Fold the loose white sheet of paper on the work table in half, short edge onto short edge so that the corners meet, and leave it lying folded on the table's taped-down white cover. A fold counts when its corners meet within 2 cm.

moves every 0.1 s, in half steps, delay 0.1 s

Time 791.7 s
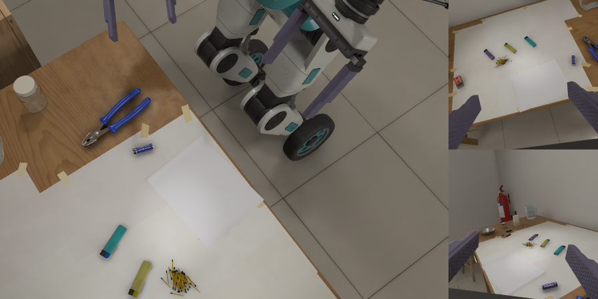C566 R447760437517507402405529486128e417766575 L521733385445573460449508585128e622721425

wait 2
L496498498499502498500
L492498496498506497500
L485496493497510495500e489486481
L479496488494514492500e487480475
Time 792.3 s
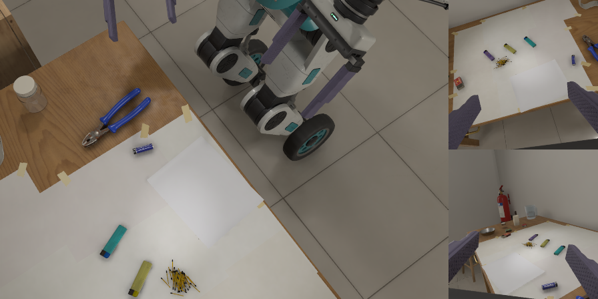C566 R447760437517507402405529486128e417766575 L520732384445573461451509586128e621721424

L471496486493518490500e483480465
L465496485493522490500e474476460
L458498486493526490500e471480455
L450502484491528491500e463482450
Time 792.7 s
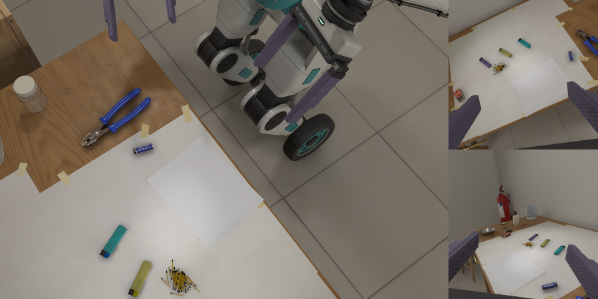C566 R447760437517507402405529486128e417766575 L515731382445576465464516592128e617716416

L444506483491530491500e455490443
L440512484494532492500e452496443
L435520485497534495500e451510444
L432530487499534498500e445518446
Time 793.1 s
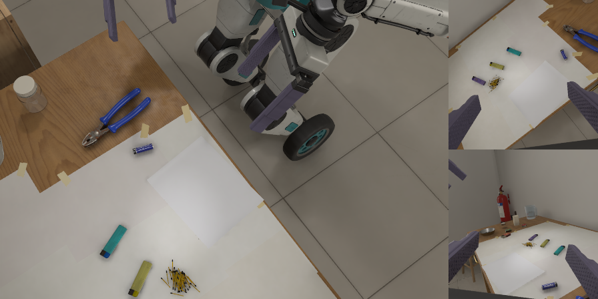C566 R447760437517507402405529486128e417766575 L503733378444578474487523597128e607714404

L432538487502534499500e448528451
L436546486503532500500e448540454
L440556484505528504500e451550461
Re500502500 L445564485508526504500e455558471
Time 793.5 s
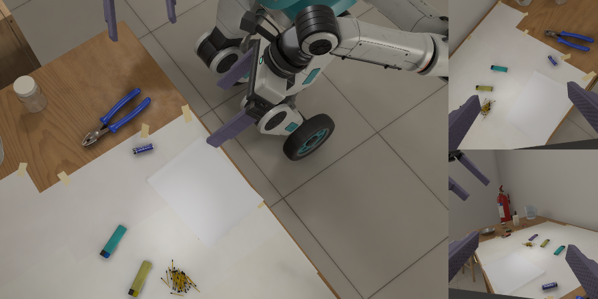C566 R447760437517507402405529486128e417766575 L488741375440580490513522597128e595721392

L455574485511522505500e462568480
L465582485512518506500e469572490
L472586485512514506500e474574498
L482588485511510505500e483574507
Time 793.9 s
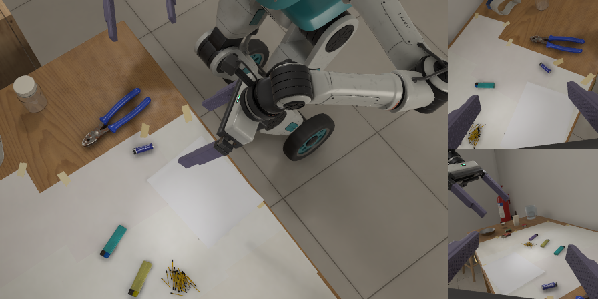C566 R447760437517507402405529486128e417766575 L478757372437577508529515594128e586736387

L492590489511506505500e488572514
L502590489511502505500e495566521
L509588491512502504500e499558523
L514582495511500502500e502550523
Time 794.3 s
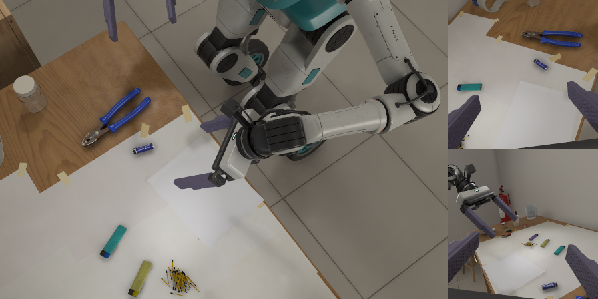C566 R447760437517507402405529486128e417766575 L476777369434573518534508594128e583751390

L515572497507498500500e505544524
L516560498504498499500e505534521
L513548501504498499500e504524517
L510534500504498499500e504516512
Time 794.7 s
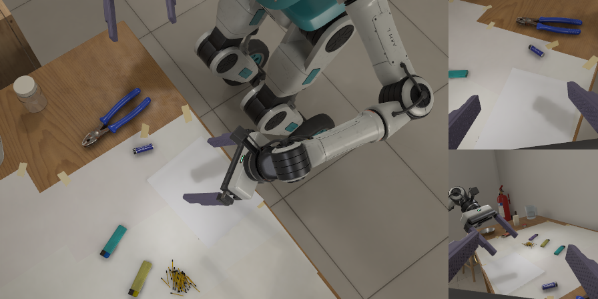C566 R447760437517507402405529486128e417766575 L479793368434571523534502594128e584761395

L507518500e500510507
L502506499500500500500e500504503
hold
hold
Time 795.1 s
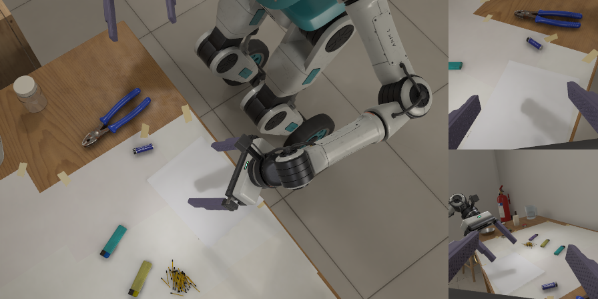C566 R447760437517507402405529486128e417766575 L480798368433571524533500594128e584764397

L500498500
hold
L500500500500500500488
L498508501
L495518503500500500468
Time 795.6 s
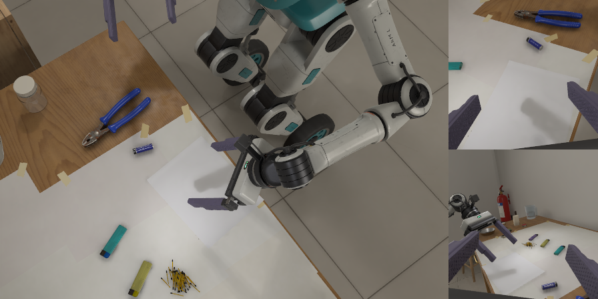C566 R447760437517507402405529486128e417766575 L480798368433571524534500594128e584764397

L493528505
L491536504500500500480
L489540505
L488540504
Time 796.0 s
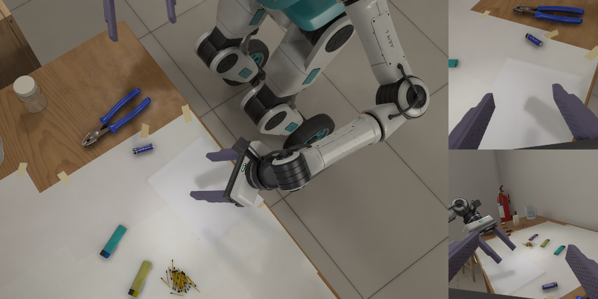C566 R447760437517507402405529486128e417766575 L479803369433571524534500594080e583766398

L488542504
L486544505
L490532502
L495512503
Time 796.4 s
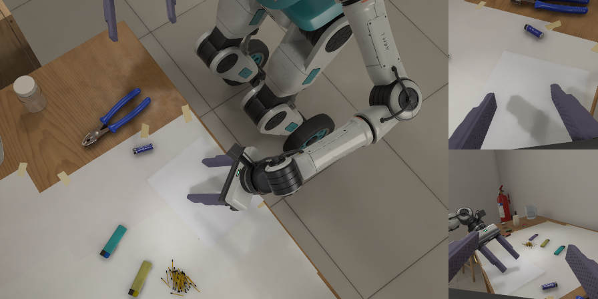C566 R447760437517507402405529486128e417766575 L476813370433571524534500594080e581770400

hold
hold
hold
L500504500
L500512500
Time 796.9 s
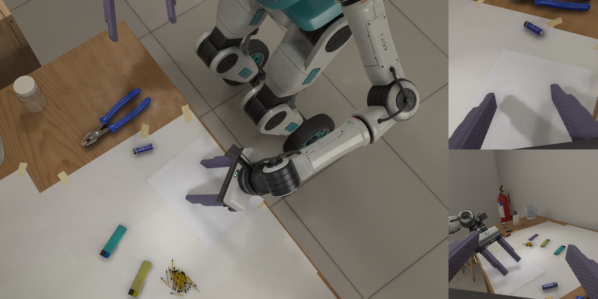C566 R447760437517507402405529486128e417766575 L475814370433571524534500594080e580771400

L500516500
L502514499
L500512500
L500510500
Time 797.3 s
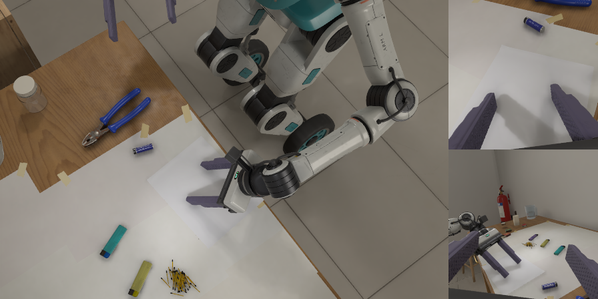C566 R447760437517507402405529486128e417766575 L475817370433571524533500594080e580772401

hold
hold
L509510496499494498500
L521508488499484498500
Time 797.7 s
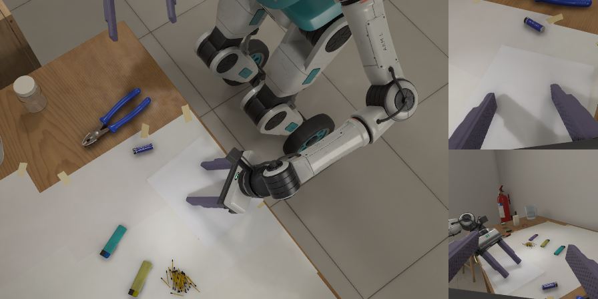C566 R447760437517507402405528486128e417766575 L475817370433570524534500594080e580772401

L533508481499474498500
L541508478499468498500
L543508477500466497500
L542508476500464497500
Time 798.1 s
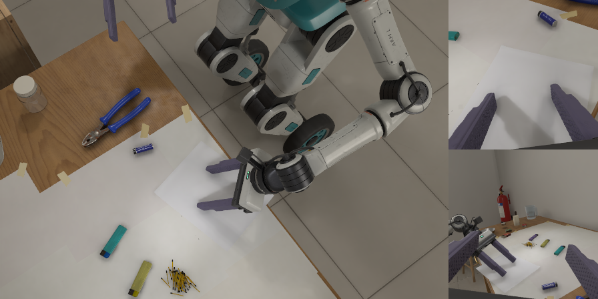C566 R447760437517507402405529486128e417766575 L481817367429570512516500599080e588770405

L539508475499464498500
L537510479499464498500
L532510480500464497500
L531510481500464497500
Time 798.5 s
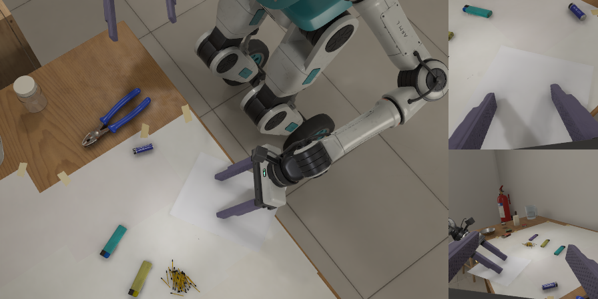C566 R447760437517507402405529486128e417766575 L489817362429570492490500599080e597769411

L527508483500464497500
L524510485500464497500
L516510488500468497500
L511510492500474497500
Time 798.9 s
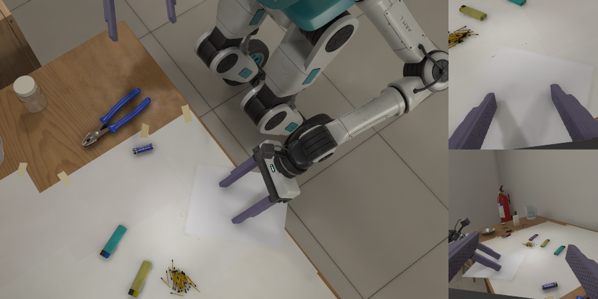C566 R447760437517507402405529486128e417766575 L494817358433570474464500593080e601771418

L508508494500482497500
hold
hold
L502498499500500500500
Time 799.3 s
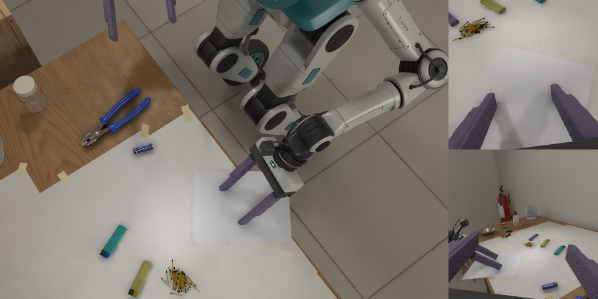C566 R447760437517507402405529486128e417766575 L496817357438570466452500588080e600775422

L507484500504498499500
L513468501508494501495
L518466502516490506500
L521470502527486510489
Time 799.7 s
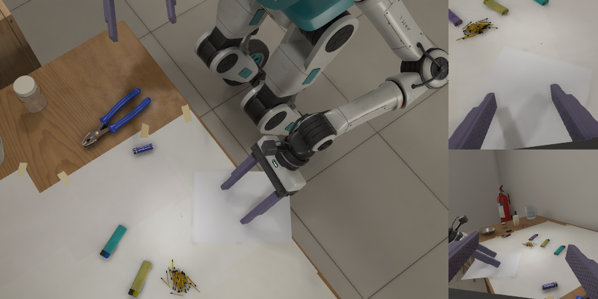C566 R447760437517507402405529486128e417766575 L497813357438571467450497587080e601774421

L526474499531484513500
L530478501531484513492
L534480503531484513500
L536484502530484511494
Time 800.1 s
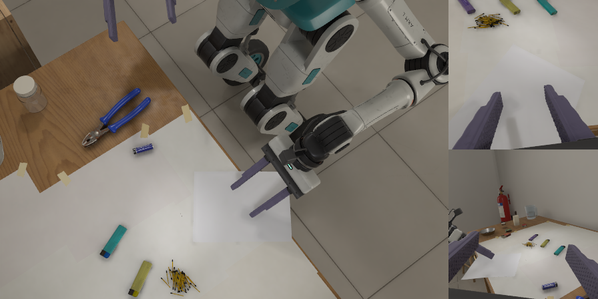C566 R447760437517507402405529486128e417766575 L503807357435572475442474577062e603772423

L538488502530484511500
L540490501531484513493
L543494502531484513500
L541498503530484511496
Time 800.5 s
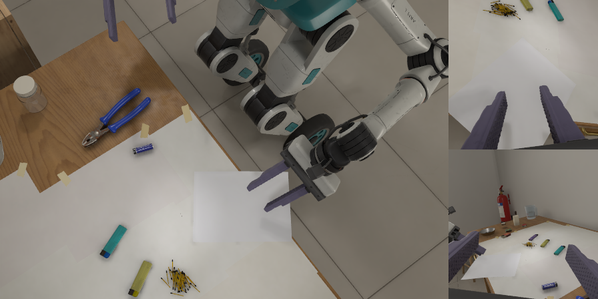C566 R447760437517507402405529486128e417766575 L511804358431570483437452561049e604773426

L540500501530484511500
L538504502531484513500
L537510501531484513500
L536512502530482511500
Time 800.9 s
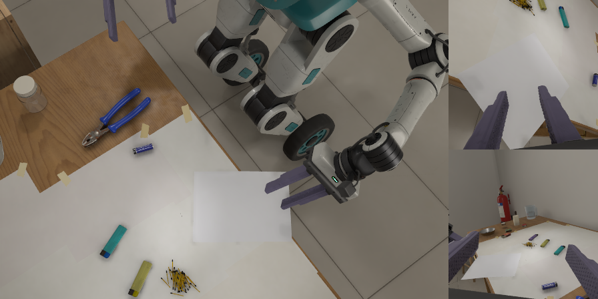C566 R447760437517507402405529486128e417766575 L520804358426567490436435540045e605774429

L531516503530484511500
L526520502531484513500
L522524499530484511500
L517528500529486509500
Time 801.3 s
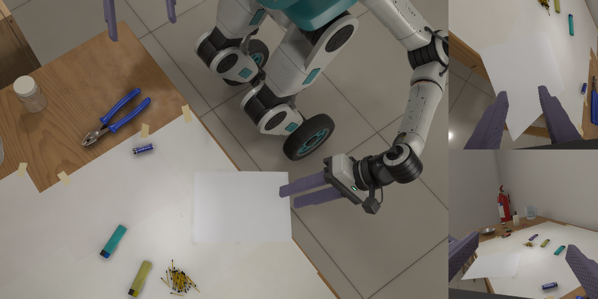C566 R447760437517507402405529486128e417766575 L527807358421561496439422515045e605775432

L511536502519490506500
L506542501
L501528502501498502500
hold
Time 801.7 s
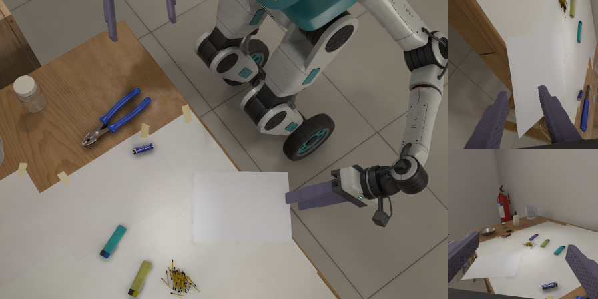C566 R447760437517507402405529486128e417766575 L530815358418557498443418499045e604777433

hold
hold
L483510497
L463520497
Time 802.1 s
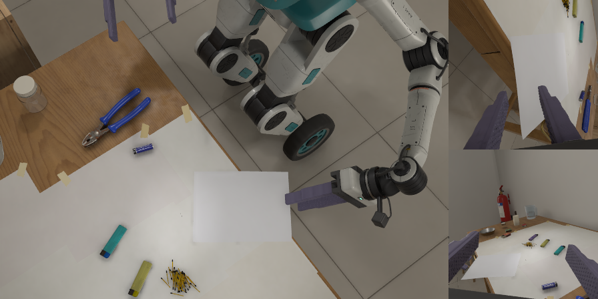C566 R447760437517507402405529486128e417766575 L530816359418557498443418499045e603778433

L453524496
L452522497
L463510499
L478494501
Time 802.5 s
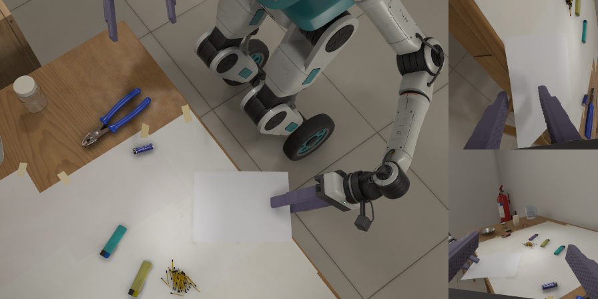C566 R447760437517507402405529486128e417766575 L521821358418557498443418499045e600780431

L490476500
L497466500
L500466500
L500472500
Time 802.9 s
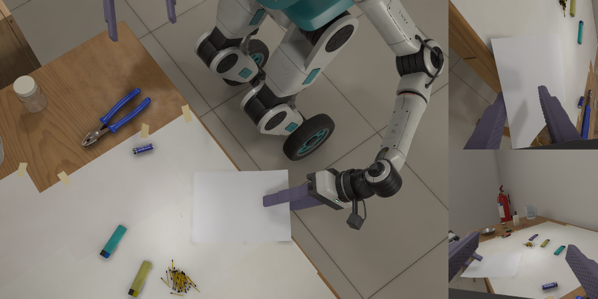C566 R447760437517507402405529486128e417766575 L518817358418557498443418499045e600779430

L501484502500502500500
hold
L500500500
L499500498500500500460
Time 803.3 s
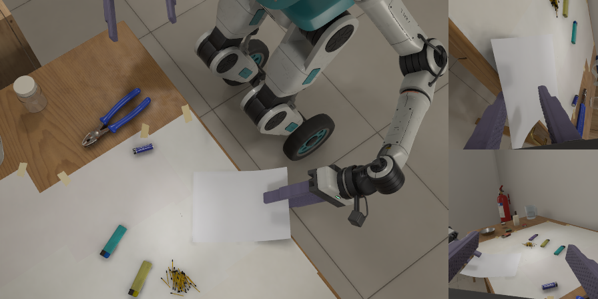C566 R447760437517507402405529486128e417766575 L518813358418557498443418499045e601778429

L500500500500500500460
L500500500500500500460e496506501
L500500500500500500461
hold
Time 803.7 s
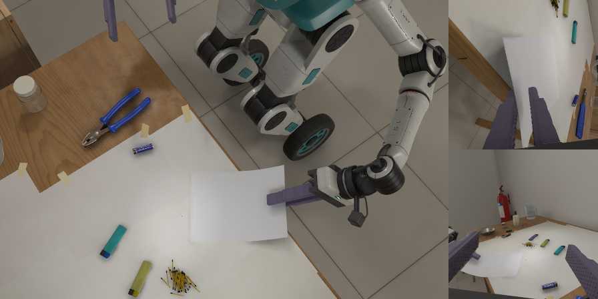C566 R447760437517507402405529486128e417766575 L518813358418557498443418499007e601778429

hold
hold
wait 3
L501476502
L501448502502498499500
